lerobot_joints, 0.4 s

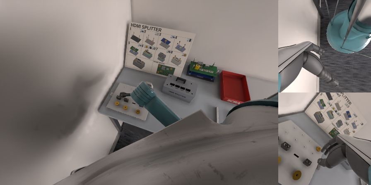R joints 1 6 -27 123 -32 -104 61, 363 -195 949, 0 0 -100, 71 -70 0, 24, tips 15 27 124, 21 66 125, 4 66 125. L joints -34 12 -9 79 10 -49 7, -22 257 644, -71 0 -70, -70 3 71, 96, tips 15 12 123, 21 -106 124, 4 -106 125. Torso joints 437. Base. Head -26 57. Camera 94 -29 1480, 49 -23 -84, -43 -90 0
{"right_j1.pos": 1.0, "right_j2.pos": 6.1, "right_j3.pos": -27.2, "right_j4.pos": 123.0, "right_j5.pos": -31.5, "right_j6.pos": -104.1, "right_j7.pos": 60.8, "right_grip.pos": 25, "right_thumb_x.pos": 14.9, "right_thumb_y.pos": 27.4, "right_thumb_z.pos": 124.0, "right_index_x.pos": 21.1, "right_index_y.pos": 66.0, "right_index_z.pos": 125.0, "right_middle_x.pos": 3.6, "right_middle_y.pos": 66.0, "right_middle_z.pos": 125.0, "left_j1.pos": -34.1, "left_j2.pos": 12.3, "left_j3.pos": -9.2, "left_j4.pos": 79.4, "left_j5.pos": 9.6, "left_j6.pos": -49.4, "left_j7.pos": 6.5, "left_grip.pos": 100, "left_thumb_x.pos": 15.1, "left_thumb_y.pos": 12.0, "left_thumb_z.pos": 123.1, "left_index_x.pos": 21.2, "left_index_y.pos": -105.7, "left_index_z.pos": 124.2, "left_middle_x.pos": 4.1, "left_middle_y.pos": -106.2, "left_middle_z.pos": 125.3, "t1.pos": 436.9, "forward.pos": 0.0, "left.pos": 0.0, "turn_left.pos": 0.0, "pan.pos": -25.5, "tilt.pos": 57.4}

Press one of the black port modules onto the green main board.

{"right_j1.pos": 0.7, "right_j2.pos": 3.5, "right_j3.pos": -30.3, "right_j4.pos": 120.4, "right_j5.pos": -34.5, "right_j6.pos": -103.5, "right_j7.pos": 63.0, "right_grip.pos": 25, "right_thumb_x.pos": 15.2, "right_thumb_y.pos": 26.9, "right_thumb_z.pos": 124.1, "right_index_x.pos": 21.4, "right_index_y.pos": 66.5, "right_index_z.pos": 124.9, "right_middle_x.pos": 3.5, "right_middle_y.pos": 65.9, "right_middle_z.pos": 124.8, "left_j1.pos": -34.1, "left_j2.pos": 12.3, "left_j3.pos": -9.2, "left_j4.pos": 79.4, "left_j5.pos": 9.6, "left_j6.pos": -49.4, "left_j7.pos": 6.5, "left_grip.pos": 100, "left_thumb_x.pos": 15.1, "left_thumb_y.pos": 12.0, "left_thumb_z.pos": 123.1, "left_index_x.pos": 21.2, "left_index_y.pos": -105.6, "left_index_z.pos": 124.2, "left_middle_x.pos": 4.1, "left_middle_y.pos": -106.2, "left_middle_z.pos": 125.3, "t1.pos": 436.9, "forward.pos": -0.1, "left.pos": 0.1, "turn_left.pos": 0.0, "pan.pos": -25.4, "tilt.pos": 57.4}
